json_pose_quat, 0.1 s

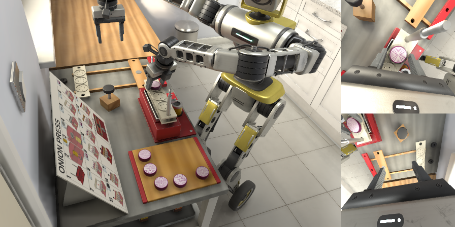R 456 -366 272, 0 0 -100, 92 -40 0, 72. L 385 -179 131, -2 -34 -94, -100 7 0, 58. Base. Camera 990 495 801, -54 -51 -67, -73 68 6
{"right": {"position": [0.456, -0.366, 0.272], "rotation": [0.000, -0.836, -0.548, -0.001], "gripper": 0.072}, "left": {"position": [0.385, -0.179, 0.131], "rotation": [0.126, 0.672, -0.720, 0.117], "gripper": 0.058}, "base": [0.000, 0.000, 0.000]}

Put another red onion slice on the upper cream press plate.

{"right": {"rotation": [0.001, -0.837, -0.548, -0.002]}, "left": {"position": [0.385, -0.179, 0.139]}}
